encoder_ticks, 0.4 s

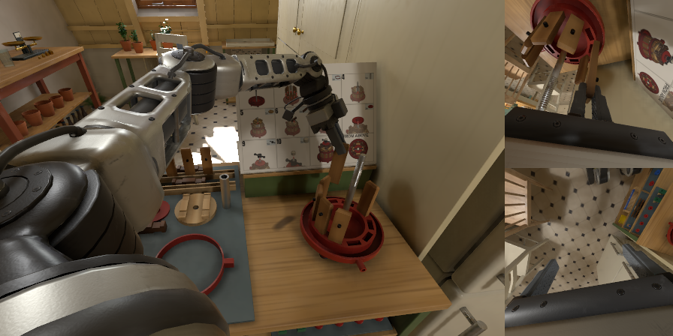R joints -16 133 37 102 -47 94 -146, 369 -283 428, 0 0 -100, 0 100 0, 110. L joints 95 50 -104 54 -48 71 108, 588 332 219, 21 -53 -82, 93 38 -1, 11. Torso joints 431. Base. Head 52 37. Camera 94 68 538, 50 63 -60, 78 -62 0
1867,3562,2474,3210,1518,3116,388,110,3132,2615,865,2658,1499,2859,3276,11,431,0,0,2048,2635,2465

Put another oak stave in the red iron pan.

1867,3562,2474,3210,1519,3116,388,110,3083,2555,868,2665,1491,2780,3307,0,431,0,0,2048,2635,2465
